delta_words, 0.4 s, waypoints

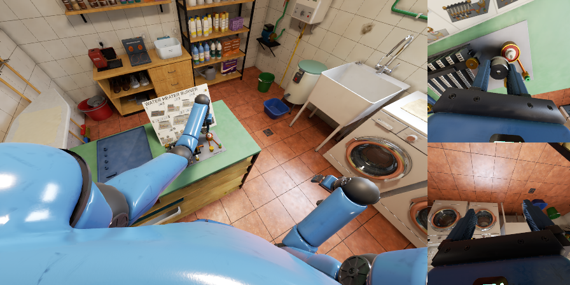R 480 611 185, 30 90 30, -70 0 71, 94. L -60 704 585, 0 100 0, 100 0 -4, 35. Base. Camera 1687, 0 82 57, 100 0 0

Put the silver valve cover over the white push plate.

R right 0 L right 27 down 9 away 12 tipaway 1 cw 3 close 9 B500500500
